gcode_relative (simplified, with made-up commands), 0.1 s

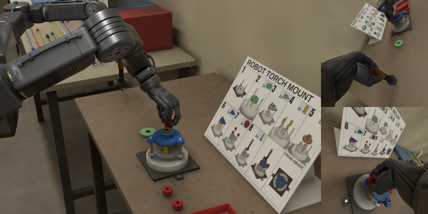R 544 -13 118, 0 -1 -100, 73 -69 1, 19, tips 12 22 104, 21 53 106, 5 55 105, -8 35 47, -18 35 43. L 464 360 189, 0 0 -100, -76 65 0, 15, tips 13 -24 104, 18 -53 106, 4 -50 105, -10 -45 102, -23 -46 92. Base. Camera 260 -1041 715, 22 86 -46, 97 -25 -2

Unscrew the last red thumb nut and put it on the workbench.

T1 G91 G1 X-1.5 Y0.2 Z0.0 A0.4 B0.1 C4.1 S4.0
T2 G91 G1 X0.0 Y0.0 Z0.0 A0.0 B0.0 C0.0 S0.0
